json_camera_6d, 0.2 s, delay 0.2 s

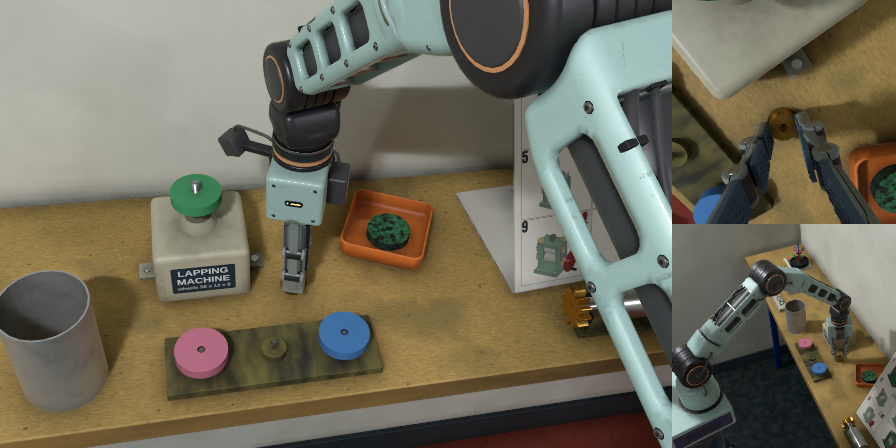R -48 53 881, -7 70 71, 13 -70 70, 26. Base. Camera 697, 8 -70 -71
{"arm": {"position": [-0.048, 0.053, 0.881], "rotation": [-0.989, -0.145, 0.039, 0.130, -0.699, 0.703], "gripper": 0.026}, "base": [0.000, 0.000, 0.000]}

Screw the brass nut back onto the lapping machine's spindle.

{"arm": {"position": [-0.047, 0.032, 0.861], "rotation": [-0.997, -0.067, -0.039, 0.019, -0.706, 0.708], "gripper": 0.015}, "base": [0.000, 0.000, 0.000]}
